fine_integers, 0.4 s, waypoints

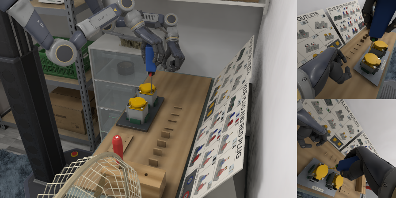R 491 84 248, 3 -20 -98, 100 1 3, 38, tips 15 19 124, 20 71 125, 4 74 125, -13 75 121, -27 67 109. L 521 207 143, -27 -42 -87, -84 54 0, 6, tips 18 -32 107, 18 -62 108, 6 -44 74, -10 -40 66, -22 -39 59. Base. Camera 817 -887 743, -28 78 -55, 95 33 -1
49079,8413,24759,20953,21100,-1829,3794,1452,1937,12443,2018,7088,12533,365,7373,12524,-1277,7456,12106,-2689,6724,10899,52125,20672,14319,12753,-23348,3402,642,1766,-3167,10668,1797,-6234,10789,619,-4385,7397,-994,-4044,6625,-2171,-3937,5912,0,0,0

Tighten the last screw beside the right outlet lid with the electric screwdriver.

48979,8312,24096,20974,21115,-1917,2244,1669,4957,11590,2020,5828,12212,363,6422,12223,-1224,7102,12050,-2656,6721,10900,52170,20678,14294,12756,-23348,3390,636,1759,-3172,10675,1796,-6216,10777,615,-4396,7419,-995,-4047,6639,-2167,-3942,5874,1,11,2
